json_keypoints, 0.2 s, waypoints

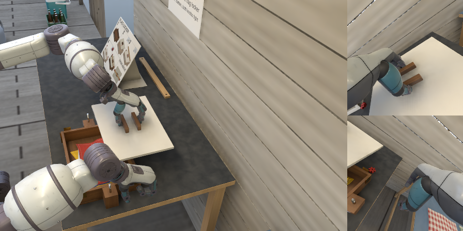R 700 -601 168, 0 0 -100, 100 1 0, 35, tips 21 20 153, 21 96 155, 9 54 92. L 777 -209 163, 1 0 -100, -100 -1 -1, 63, tips 21 -19 153, 30 -102 155, 6 -103 154. Base. Camera 491 -1246 1050, 34 71 -62, 92 -37 7
{"right": {"points": [699.8, -601.5, 288.2, 672.5, -601.6, 168.1, 727.1, -601.3, 168.2], "thumb": [21.2, 19.9, 153.1], "index": [21.2, 95.8, 154.9], "middle": [8.6, 54.2, 92.4]}, "left": {"points": [775.2, -208.5, 282.6, 735.2, -208.9, 162.1, 818.1, -208.2, 163.1], "thumb": [21.2, -18.9, 153.1], "index": [30.1, -101.9, 154.8], "middle": [5.8, -102.5, 154.3]}, "base": [0.0, 0.0, 0.000]}

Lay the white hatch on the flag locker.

{"right": {"points": [699.2, -601.2, 289.1, 671.8, -601.4, 169.0, 726.9, -601.1, 169.1], "thumb": [21.4, 19.5, 153.1], "index": [21.1, 95.6, 155.0], "middle": [8.6, 54.4, 91.9]}, "left": {"points": [725.6, -224.5, 284.1, 691.8, -224.5, 164.0, 759.8, -223.9, 164.2], "thumb": [23.4, -50.0, 146.9], "index": [29.8, -81.6, 152.5], "middle": [5.9, -91.2, 152.3]}}
